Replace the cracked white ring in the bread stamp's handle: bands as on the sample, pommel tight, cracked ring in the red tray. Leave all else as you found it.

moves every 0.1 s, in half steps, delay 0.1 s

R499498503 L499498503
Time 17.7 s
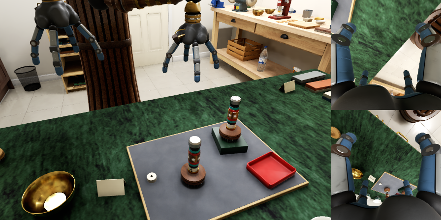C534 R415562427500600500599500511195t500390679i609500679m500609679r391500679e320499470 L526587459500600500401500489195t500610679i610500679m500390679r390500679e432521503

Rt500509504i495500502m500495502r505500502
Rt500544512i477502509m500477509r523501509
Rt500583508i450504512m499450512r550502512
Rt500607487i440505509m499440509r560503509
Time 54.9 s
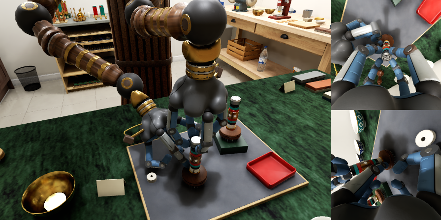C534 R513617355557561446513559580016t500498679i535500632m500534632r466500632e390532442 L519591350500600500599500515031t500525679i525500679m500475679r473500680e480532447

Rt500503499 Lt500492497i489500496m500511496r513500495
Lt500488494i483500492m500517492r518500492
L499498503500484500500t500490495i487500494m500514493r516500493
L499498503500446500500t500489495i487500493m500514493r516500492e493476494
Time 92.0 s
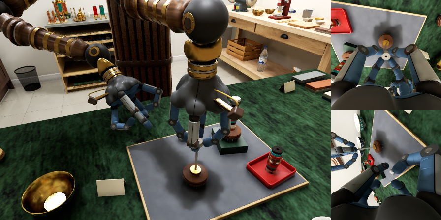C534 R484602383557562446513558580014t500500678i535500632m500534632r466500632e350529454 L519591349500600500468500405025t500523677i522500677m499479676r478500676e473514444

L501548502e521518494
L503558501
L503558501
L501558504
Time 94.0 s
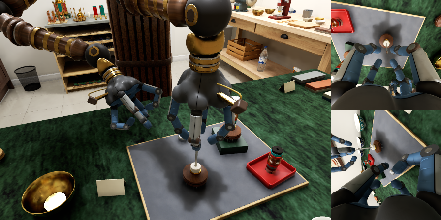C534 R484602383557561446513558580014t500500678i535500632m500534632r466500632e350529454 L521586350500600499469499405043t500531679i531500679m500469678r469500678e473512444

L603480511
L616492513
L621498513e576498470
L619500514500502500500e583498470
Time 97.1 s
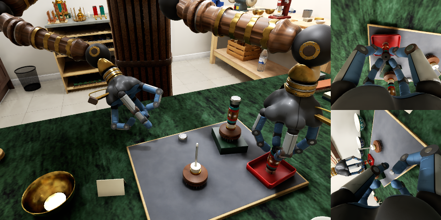C534 R484602383557562446513558580014t500500678i535500632m500534632r466500632e350529454 L576606355500600500468500405031t500525678i525500677m500475677r475500677e510520435

Lt500497501m500506502r507500502
Lt500495500i495500500m500504500r504500500
Lt500499499i494500499m500501499r505500499
Lt500495498i495500497m500505497r504500497
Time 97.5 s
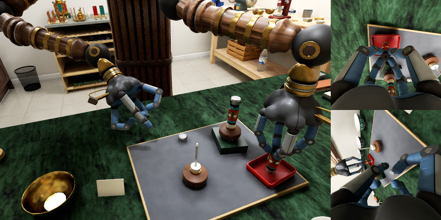C534 R484602383557562446513558580014t500500678i535500632m500534632r466500632e350529454 L576605355500600500468500405024t500522680i523500680m500478680r478500679e510520435

Lt500494497i494500496m500508496r507500496
L499496503t500495498i496500497m500507497r505500497
L499492503t500496498
L501486502
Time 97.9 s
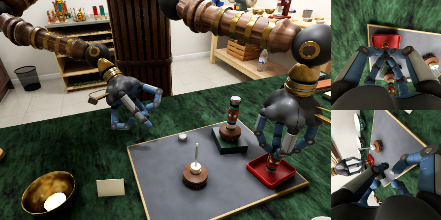C534 R484602383557562446513558580014t500500678i535500632m500534632r466500632e350529454 L576605355500600500468500405023t500521679i522500679m500478679r479500679e509520435

L499480503
L497464503
L493448503e495472493
L475432501
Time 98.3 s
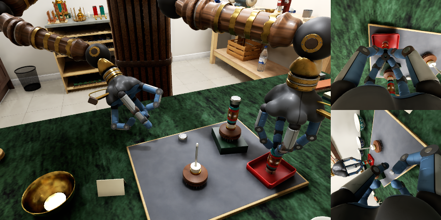C534 R485602383557562446513558580014t500500678i535500632m500534632r466500632e350529454 L576601355500600500468500405023t500521679i522500679m500478679r479500679e508519435

L452422497
L428434496
L410454494t500495498i494500498m500507497r506500498e445480508
L401476493t500495497i494500497m500508496r507500497e445490513
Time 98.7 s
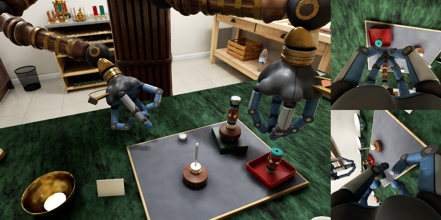C534 R485602383557562446513558580014t500500678i535500632m500534632r466500632e350529454 L566586354500600499468499405023t500521679i522500679m500478679r479500679e498511435

L398488492r506500497e451496512
L398496492t500496498i496500498m499506497r504501498e453498516
L398498492e456496515
L401498493
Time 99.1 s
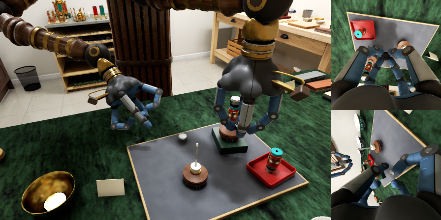C534 R484602383557562446513558580014t500500678i535500632m500534632r466500632e350529454 L541583351500600500468500405023t500521679i522500679m500478679r479500679e481509440

L405498494
L423500495
L445498498
L474498499
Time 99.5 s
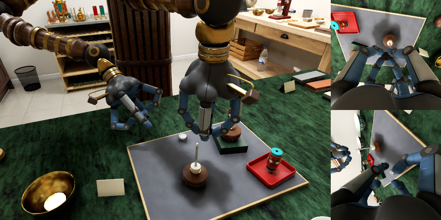C534 R484602383557562446513558580014t500500678i535500632m500534632r466500632e350529454 L521583349500600500468500405023t500521679i522500678m499478679r479500679e473510443

hold
hold
Lm500506498r505499498
L501498504
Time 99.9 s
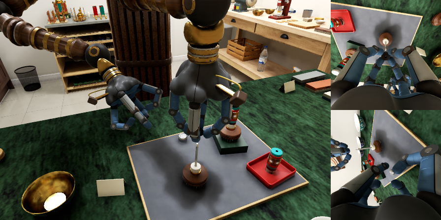C534 R484602383557562446513558580014t500500678i535500632m500534632r466500632e350529454 L519583349500600500468500405023t500521679i522500678m499478679r479500679e472510443

L501498504
L503498503
hold
hold
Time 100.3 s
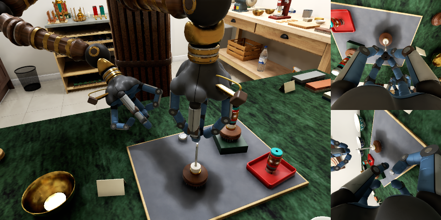C534 R484602383557562446513558580014t500500678i535500632m500534632r466500632e350529454 L519583349500600500468500405023t500521679i522500679m500478679r479500679e472510443

L501498504
hold
L501508504
L501524502e515508494
L501532502e515508494
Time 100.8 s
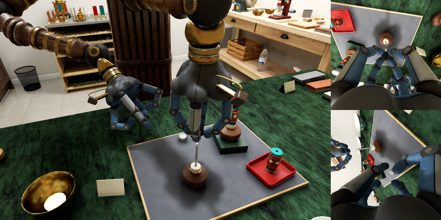C534 R484602383557562446513558580014t500500678i535500632m500534632r466500632e350529454 L519583349500600500468500405023t500521679i522500679m500478679r479500679e472510443

L501528502i497500499m500507497r506501497e514514497
L500524504e515516494
L501520504
L501512504
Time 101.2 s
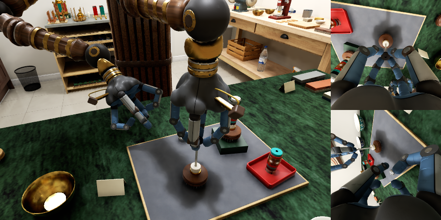C534 R484602383557562446513558580014t500500678i535500632m500534632r466500632e350529454 L519590349500600500468500405023t500521679i522500679m500478679r479500679e473513444

L501504504
hold
hold
L501524502
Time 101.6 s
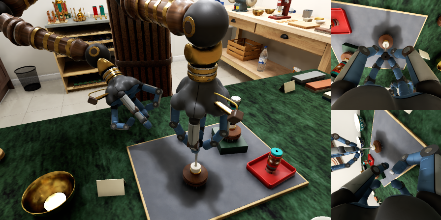C534 R484602383557562446513558580014t500500678i535500632m500534632r466500632e350529454 L519592349500600500468500405023t500521679i522500679m500478679r479500679e473514444

L501550502
L503564503i495500498
L503566503
L501558504m499507496r505500497
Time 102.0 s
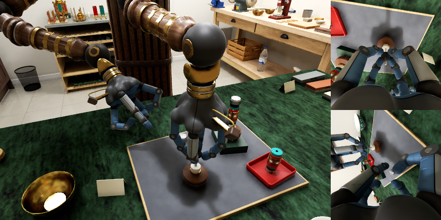C534 R484602383557562446513558580014t500500678i535500632m500534632r466500632e350529454 L519604349500600500468500405023t500521679i522500679m500478679r479500679e476519444

L501546504t500496498i496500498m499505497r504500498e522518496
L501524504t500499499i499500499m500502499r501500499
L501506502498498501500t500501500i501500500m500499500r499500500
Lt500501500i502500500m500499500r499500500
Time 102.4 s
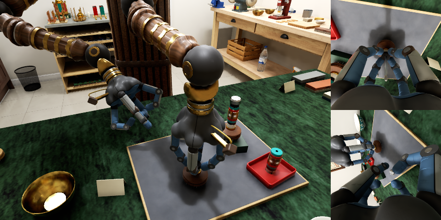C534 R484602383557562446513558580014t500500678i535500632m500534632r466500632e350529454 L519612349500600500469500405024t500522679i523500679m500478679r478500679e478523444

L501498504500502500500t500502500i502500500m500498500r498500500
Lt500502500i503500500m500497500r498500500
L501492502500498500500t500502500r498500500
L501464502t500507500i507500500m500493500r493500500
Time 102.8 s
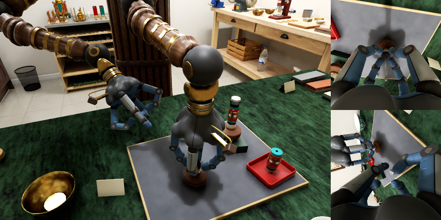C534 R484602383557562446513558580014t500500678i535500632m500534632r466500632e350529454 L519612349500600500469500405030t500524679i526500679m500475679r476500679e478523444

L501430504t500508500m500493500r492500500
L500398504t500506500e489452489
L501382504e491444488
L516394502e505450485
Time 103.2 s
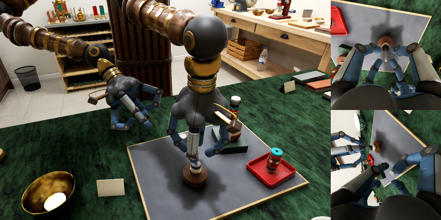C534 R484602383557562446513558580014t500500678i535500632m500534632r466500632e350529454 L519595349500600500469499405043t500532679i531500679m500469679r469500679e474517444

L536422505e518464485
L572458509e539482478
L601486510e558494473
L621498513e571502473
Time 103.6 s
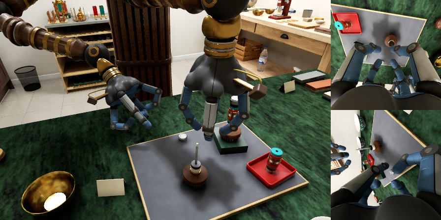C534 R484602383557561446513558580014t500500678i535500632m500534632r466500632e350529454 L530581351500600500469500405044t500532679i531500679m500468679r468500679e475508442

L628498515500502500500e579502471
L631498516e584502474
L626500515e591500473
L615502513
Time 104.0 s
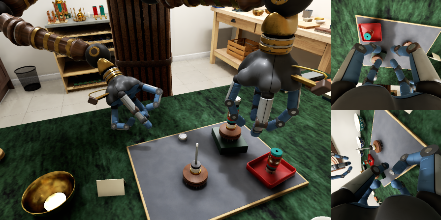C534 R484602383557562446513558580014t500500678i535500632m500534632r466500632e350529454 L559581353500600500468500405044t500532679i532500679m500468679r468500679e491508436

L599510511
L559534509
L522556507
L501566502
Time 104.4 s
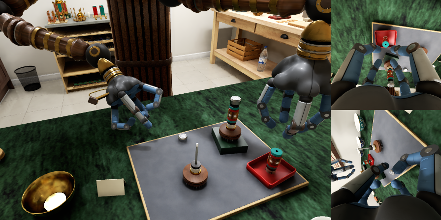C534 R485602383557562446513558580014t500500678i535500632m500534632r466500632e350529454 L576587355499600500468500405044t500532679i532500679m500468679r468500679e506510433

L497562503e517528504
L499536503
L500510504
hold
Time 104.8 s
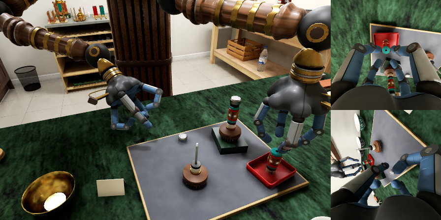C534 R484602383557562446513558580014t500500678i535500632m500534632r466500632e350529454 L577598355500600500468500405044t500532679i532500679m500468679r468500679e508516434

L499496503
L499500503t500496500i497500500m500503500r503500500
L499520503t500497499i497500499m500504499r503500499
L499538503t500494498i492500497m500508497r508500497
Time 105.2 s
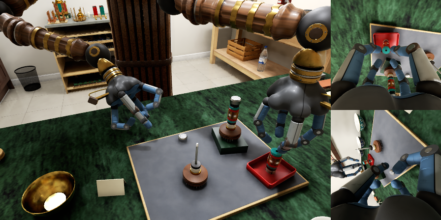C534 R484602383557562446513558580014t500500678i535500632m500534632r466500632e350529454 L576598355500600500469500405041t500530679i530500679m500469679r469500679e508516434

L499542503t500499500i499500500m500502500r501500500
L499536503t500497499i496500499m500504499r503500499
L499520503t500501501i502500502m500498502r498500502
L499504503m500498501
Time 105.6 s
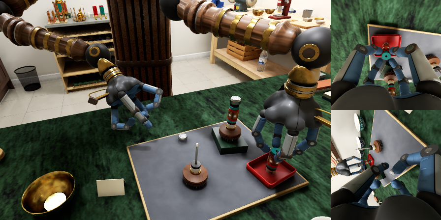C534 R485602383557562446513558580014t500500678i535500632m500534632r466500632e350529454 L576607355500600500469500405033t500526678i526500678m500474678r473500677e510521435

Lt500502501i502500501
Lt500498500i498500500m500503500r502500500
Lt500494500i495500500m500505500r508500500
Lt500495500i495500500m500505500r505500500
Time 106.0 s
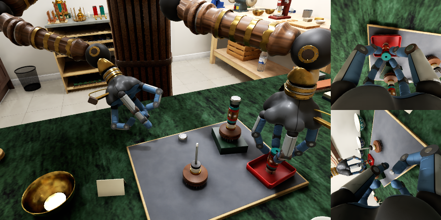C534 R484602383557562446513558580014t500500678i535500632m500534632r466500632e350529454 L576608355500600500469500405033t500527679i527500679m500474679r473500679e510521435

Lt500495500i495500500m500506500r506500500
Lt500499500i494500500m500503500
Lt500499499i497500498m500503498r503500498
Lt500495497i494500496m500507496r507500496
Lt500494497i493500495m500508495r509500495
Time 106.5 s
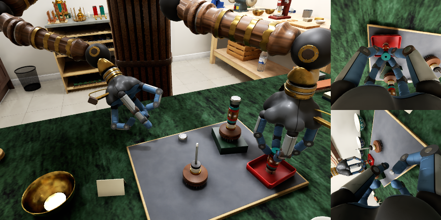C534 R484602383557562446513558580014t500500678i535500632m500534632r466500632e350529454 L576607355500600500469500405026t500523679i522500680m500477680r477500680e510521435

Lr508500496
L499494503i493500497m500507497
L499490503
L499488503
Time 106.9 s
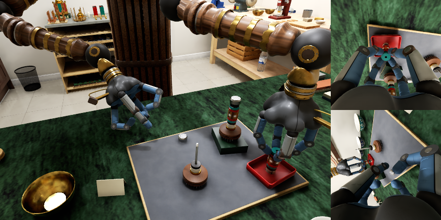C534 R484602383557562446513558580014t500500678i535500632m500534632r466500632e350529454 L576607355500600500469500405024t500522679i522500678m500478679r478500679e510521435

L499482503
L497464503
L493444503e495470491
L477424500
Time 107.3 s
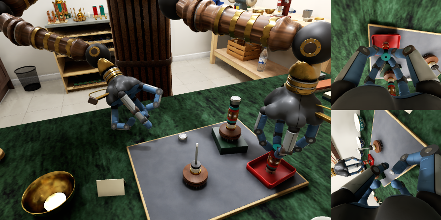C534 R485602383557562446513558580014t500500678i535500632m500534632r466500632e350529454 L576603355500600500468500405024t500522678i522500679m500478679r478500679e509519435

L454416498
L430428497
L412450495
L403472493e448486509
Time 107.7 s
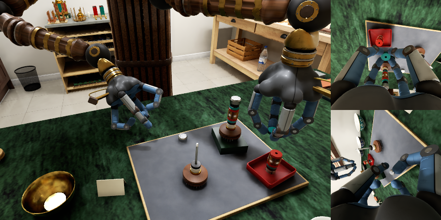C534 R485602383557562446513558580014t500500678i535500632m500534632r466500632e350529454 L567587354500600499468499405024t500522678i522500679m500478679r478500679e498512435

L398486492e446488515
L396492491e449496518
L396496493e455502517
L398500492e461498515
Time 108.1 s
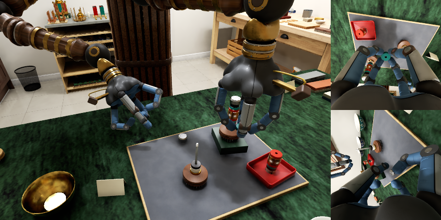C534 R484602383557562446513558580014t500500678i535500632m500534632r466500632e350529454 L544583352500600500469500405024t500522678i522500679m500478679r478500679e484510438

L403500493
L421498494
L445498498
L474498499
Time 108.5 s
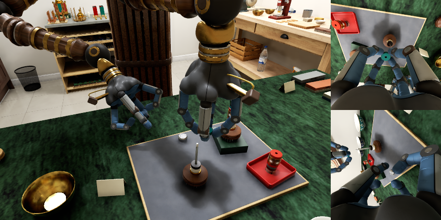C534 R484602383557562446513558580014t500500678i535500632m500534632r466500632e350529454 L523583350500600500469500405024t500522678i522500679m500478679r478500679e474510443

hold
hold
hold
L501498504
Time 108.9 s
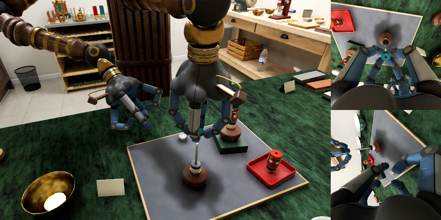C534 R484602383557562446513558580014t500500678i535500632m500534632r466500632e350529454 L519583349500600500469500405024t500522678i522500679m500478679r478500679e472510443

hold
L501506502
L501522502
L503532503
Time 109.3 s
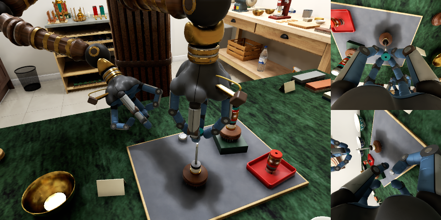C534 R484602383557562446513558580014t500500678i535500632m500534632r466500632e350529454 L519583349500600500468500405024t500522678i522500679m500478679r478500679e472510443

L503532503
L501526504
L500520504
L501510502e511500496
